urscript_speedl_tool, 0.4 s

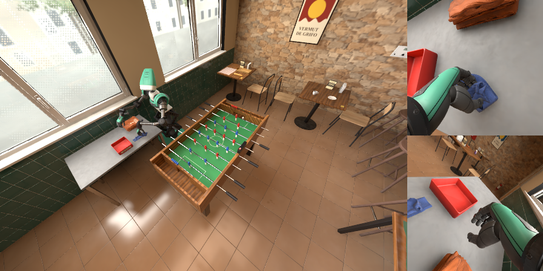R -1217 1272 1384, -5 99 -16, -30 -17 -94, 26, tips 15 26 124, 21 67 125, 4 68 125, -12 68 121, -28 70 109. L -965 1410 1352, 35 94 -2, 93 -35 -9, 32, tips 15 -24 125, 21 -73 124, 4 -69 125, -12 -69 121, -27 -71 110. Base. Camera 1436, -4 74 67, 100 6 0

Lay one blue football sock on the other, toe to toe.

speedl(in_tool([0.000, 0.000, 0.000, 0.00, 0.00, 0.00]), a=5) # right
rq_move(185) # right
set_thumb([0.000, 0.000, 0.000]) # right
set_index([0.000, 0.000, 0.000]) # right
set_middle([0.000, 0.000, 0.000]) # right
set_ring([0.000, 0.000, 0.000]) # right
set_little([0.000, 0.000, 0.000]) # right
speedl(in_tool([0.000, 0.001, -0.004, 0.00, 0.00, 0.00]), a=5) # left
rq_move(179) # left
set_thumb([0.000, 0.000, 0.000]) # left
set_index([0.000, 0.013, 0.003]) # left
set_middle([0.000, 0.002, 0.000]) # left
set_ring([0.000, 0.000, 0.000]) # left
set_little([0.000, 0.000, 0.000]) # left
set_base([0.000, 0.000, 0.000])
